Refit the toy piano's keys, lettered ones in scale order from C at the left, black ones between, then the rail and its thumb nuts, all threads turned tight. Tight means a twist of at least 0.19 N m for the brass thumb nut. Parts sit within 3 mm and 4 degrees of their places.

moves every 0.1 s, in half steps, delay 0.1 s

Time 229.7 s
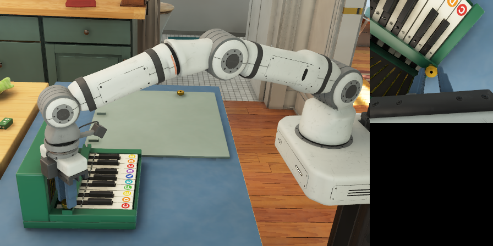C528 R442656447500600500567500425024e523581489

hold
hold
R500498500500500500510
hold
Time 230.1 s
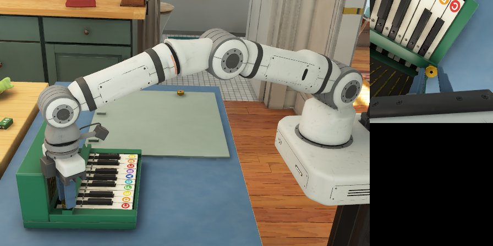C528 R442656447500600500563500422024e523581489

hold
R502502500
R502502500500492500500
R502500500500452500500
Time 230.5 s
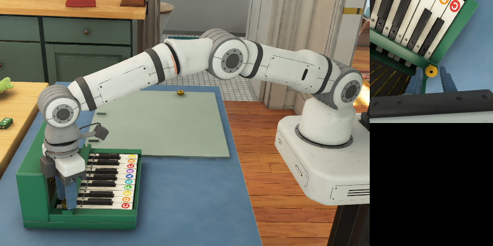C528 R442656447500600500563500423034e523581489

R500498500500410500500
R500498500500390500500
R500500500500386500500
R500498500498384502500
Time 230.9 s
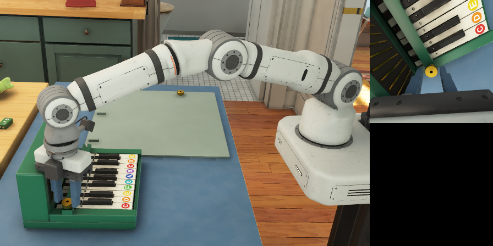C528 R442656447500600500597500475034e523582489

R500498500498384502500
R500498500500384502500
R502500500500384500500
R502500500500384500500
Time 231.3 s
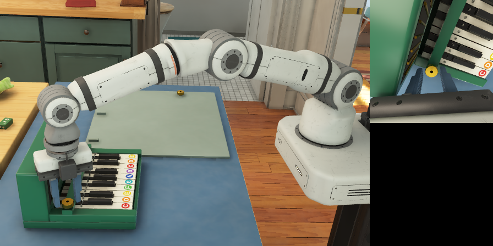C528 R442656447500600500588500547034e523582489

R500500502500384500500
R500500500500384502500
R500500500500384502500
R500498500500384500500
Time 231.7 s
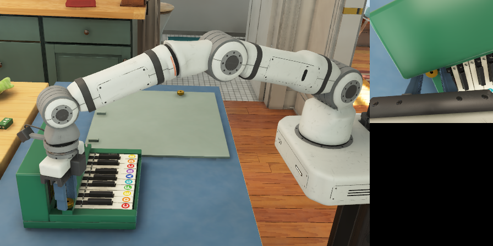C528 R442656446500600500512500599034e523582489

R500498500500384500500
R500500500500384500500
R502498500500384500500
R502498500498384500500
